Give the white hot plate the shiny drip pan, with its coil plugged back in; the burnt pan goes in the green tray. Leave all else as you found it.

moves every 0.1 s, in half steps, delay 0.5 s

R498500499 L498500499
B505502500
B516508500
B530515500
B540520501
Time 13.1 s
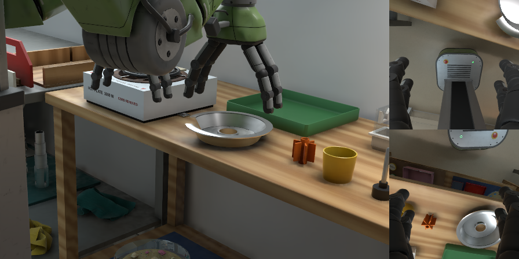C518 R517559482500600500414500551126t518426647i518574647m482574647r482426647e483524419 L471567522500600500586500449126t518574647i518426647m482426647r482574647e410527481

R501502516 B545523501
B543521500
B534517500
B519509500
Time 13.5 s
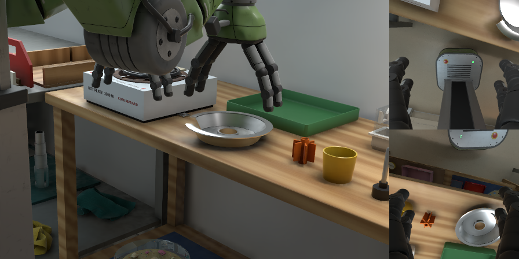C518 R518558487500600501414500551126t518426647i518574647m482574647r482426647e484524426 L471566528500600501586501449126t518574647i518426647m482426647r482574647e410527488

hold
hold
hold
hold
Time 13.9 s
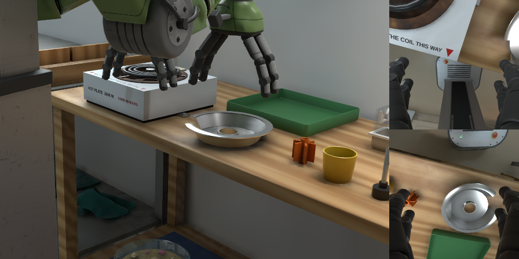C518 R520559512500600499414500551126t518426647i518574647m482574647r482426647e485524446 L473568552500600499586500449126t518574647i518426647m482426647r482574647e412527508

L501504511
hold
hold
hold
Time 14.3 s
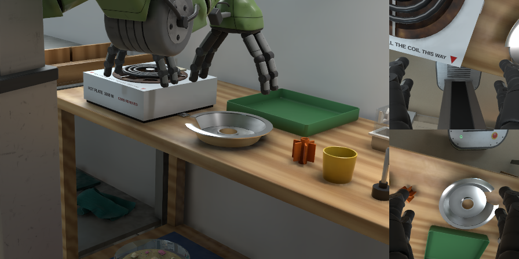C518 R519558509500600501414500551126t518426647i518574647m482574647r482426647e485524447 L472567550500600500586500449126t518574647i518426647m482426647r482574647e412527509

hold
hold
R498500503t500505500i500495500m500495500r500505500 L499500507500486500500
R497502508t500510500i500490500m500490500r500510500 L501500516500470500500
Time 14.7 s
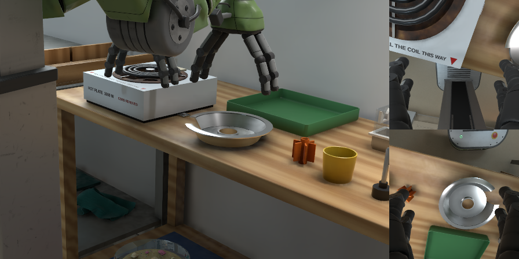C518 R520559512500600500414500551126t518426647i518574647m482574647r482426647e486524448 L473567552500600499586500449126t518574647i518426647m482426647r482574647e412527510

R494504511t500511500i500489500m500489500r500511500 L501498521500452500500
R491504511t500509500i500489500m500489500r500511500 L500498526500440500500
R489502514t500507500i500489500m500489500r500511500 L501496531500434500500
R489504517t500506500i500489500m500489500r500511500 L502496530500432500500
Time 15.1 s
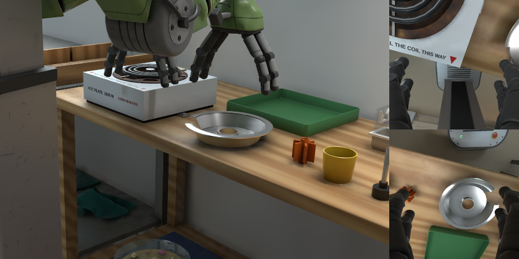C518 R519559511500600500414500551126t518427647i518572647m482572647r482428647e486524448 L473567552500600500588500453126t518574647i518426647m482426647r482574647e412527510

R488506521t500505500i500489500m500489500r500511500 L502496530500430500500e512498514
R486506525t500506500i500489500m500489500r500511500 L501496531501430498500e510492513
R483506525t500507500i500489500m500489500r500511500 L500496530501432498500e509490515
R482508527t500508500i500489500m500489500r500511500 L501496528500430500500e512494517
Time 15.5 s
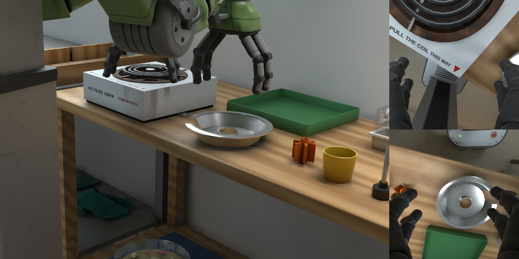C518 R518559514500600500414500551101t518441647i518558647m482558647r482442647e487525449 L473567558500600500600500493126t518574647i518426647m482426647r482574647e416528513

R482508527t500509500i500489500m500489500r500511500 L502496530502430501500e514494518
R484508528t500509500i500488500m500488500r500512500 L502496530502432501500e514492518
R484508528t500509500i500489500m500489500r500511500 L502496530500432500500e511492519
R484506528t500510500i500494500m500494500r500506500e503504512 L500496530501430498500e511494519
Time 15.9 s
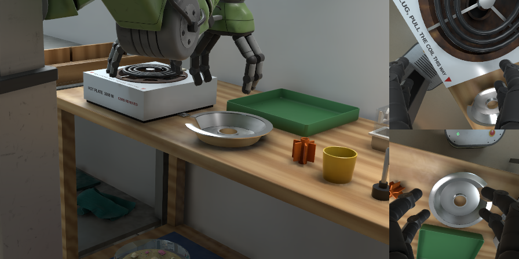C518 R515561519500600500414500551080t518448647i518544647m482544647r482456647e488526453 L474566565500600500590500545126t518574647i518426647m482426647r482574647e418527517

R482506527t500512499i500496499m500496499r500504499e505502519 L501496531501430498500e511492519
R482506527t500504499i500493498m500493498r500507498e504504521 L502496530500432500500e513492520
R485508526t500514496i500477492m500477492r500523492 L501496528500432500500
R486508525t500504500i500501500m500501500r500499500 L501496528500430500500e513498520
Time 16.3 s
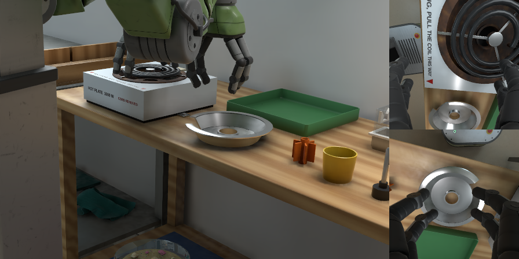C518 R512563526500600500414500551055t518460647i518531647m482531647r482469647e490528458 L475566571500600500555500584126t518574647i518426647m482426647r482574647e421526521

R487506520t500509498i500493498m500493498r500507498e501504511 L501496531502430501500e513498523
R488504519t500497502i500512504m500512504r500488504 L501496531502432501500
R489502517 L502496530501432498500e510496520
R491504511e501494508 L502496527501436498500
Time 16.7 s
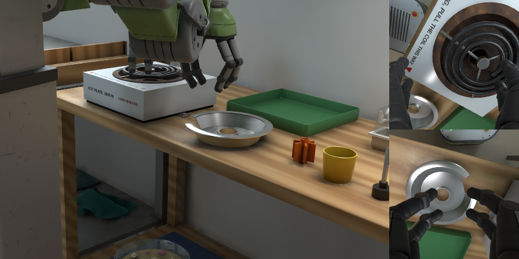C518 R508565532500600500414500551033t518471646i518520645m482520645r482480644e491529462 L475565578500600499505501600126t518574647i518426647m482426647r482574647e424524525

R494502508 L501496521500448500500
R495502504 L502498514500462500500
R496500502 L499498507502480501500
hold
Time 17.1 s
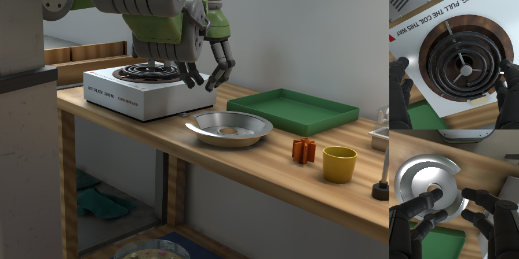C518 R506566537500600500414500551033t518474646i518523646m482523646r482477646e491529466 L476565586500600500454500589126t518574647i518426647m482426647r482574647e427524530

L497498498501500498500
hold
hold
hold
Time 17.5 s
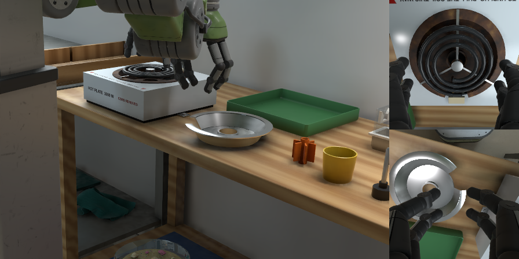C518 R505567538500600500414500551038t518473647i518527647m482527647r482473647e491529466 L476564589500600500430500571126t518574647i518426647m482426647r482574647e429524533

hold
L500518497
L498534496
L497536498
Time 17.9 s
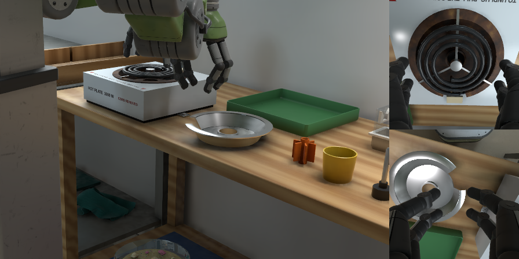C518 R505567538500600500414500551038t518473647i518527647m482527647r482473647e491529466 L476564589500600500430500571126t518574647i518426647m482426647r482574647e428524533

L498528499
L498516499
hold
hold
L497502498
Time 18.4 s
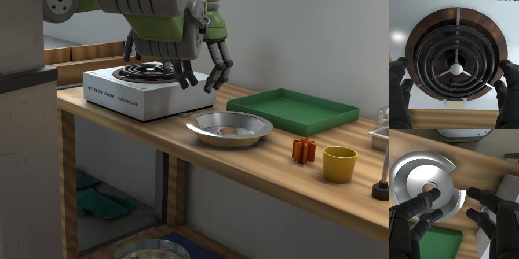C518 R505567538500600500414500551038t518473647i518527647m482527647r482473647e491529466 L476569589500600500430500571126t518574647i518426647m482426647r482574647e428528532

L495502496
hold
hold
hold
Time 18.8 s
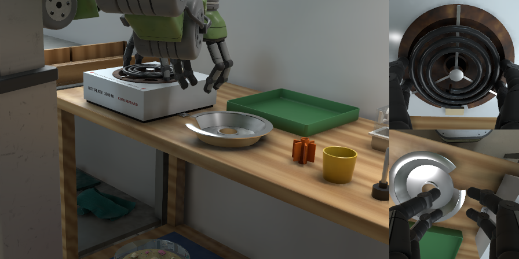C518 R505567538500600500414500551038t518473647i518527647m482527647r482473647e491529466 L476572589500600500430500571126t518574646i518426646m482426646r482574647e427529532

Lt500499500
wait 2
Lt500494500i500506500m500506500r500495500
hold
Lt500500501m500501500r500497500
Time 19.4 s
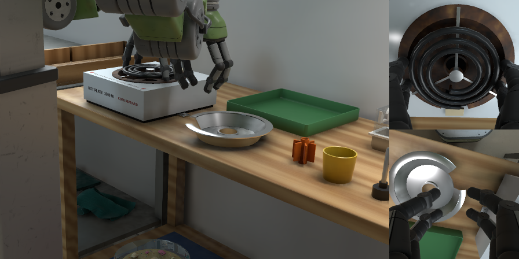C518 R505567538500600500414500551038t518473647i518527647m482527647r482473647e491529466 L475572589500600500430500571126t518574646i518426646m482425646r482574647e427529532

Lt500494503i500509503m500510504r500491503
Lt500480505i500528506m500529506r500472506
Lt500467505i500546505m500548505r500454505
Lt500464504i500552503m500553503r500448503
hold
L496502495500500500500m500553502
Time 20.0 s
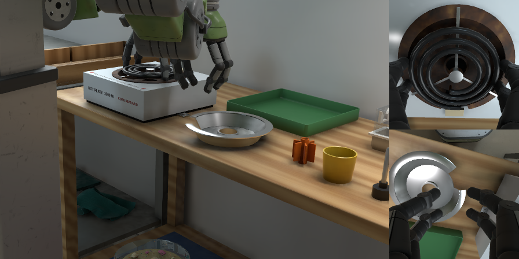C518 R505567538500600500414500551038t518473647i518527647m482527647r482473647e491529466 L475572589500600500430500571126t518573646i518428646m482427646r482572646e427529532

L493502492
L491502488
L488502486
L483502482
L484500485
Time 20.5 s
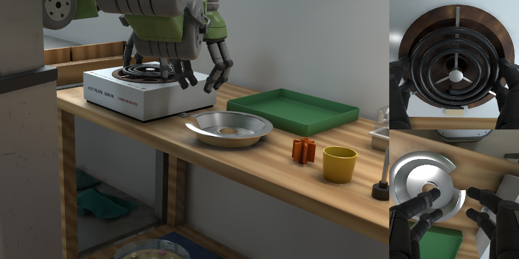C518 R505567538500600500414500551038t518473647i518527647m482527647r482473647e491529466 L475572589500600500430500572124t519570647i518430647m482429646r482569647e427529532

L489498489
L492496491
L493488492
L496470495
